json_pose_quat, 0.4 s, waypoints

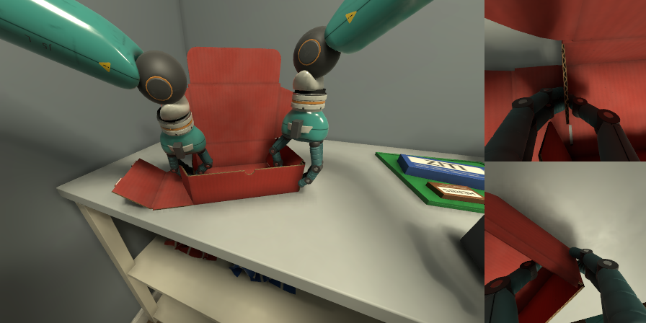R 517 -124 863, 0 -1 -100, -63 -78 1, 41, tips 0 -41 145, 12 14 150, -12 21 149. L 555 123 843, 36 1 -93, 5 -100 1, 0, tips 0 7 144, 12 -7 145, -12 -5 145. Base. Head 0 28. Camera 198 0 1066, 88 0 -47, 0 -100 0
{"right": {"position": [0.517, -0.124, 0.863], "rotation": [0.003, 0.943, -0.332, 0.000], "gripper": 0.041, "thumb": [0.000, -0.041, 0.145], "index": [0.012, 0.014, 0.150], "middle": [-0.012, 0.021, 0.149]}, "left": {"position": [0.555, 0.123, 0.843], "rotation": [0.000, 0.983, 0.026, 0.182], "gripper": 0.000, "thumb": [0.000, 0.007, 0.144], "index": [0.012, -0.007, 0.145], "middle": [-0.012, -0.005, 0.145]}, "base": [0.000, 0.000, 0.000], "head": [0.002, 0.488]}

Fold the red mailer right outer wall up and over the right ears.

{"right": {"position": [0.517, -0.124, 0.855], "rotation": [-0.036, 0.943, -0.332, 0.014], "gripper": 0.039, "thumb": [0.000, -0.040, 0.145], "index": [0.012, 0.013, 0.150], "middle": [-0.013, 0.019, 0.149]}, "left": {"position": [0.553, 0.126, 0.831], "rotation": [-0.001, 0.985, 0.024, 0.173], "gripper": 0.001, "thumb": [0.000, -0.022, 0.125], "index": [0.012, 0.017, 0.132], "middle": [-0.012, 0.019, 0.131]}}
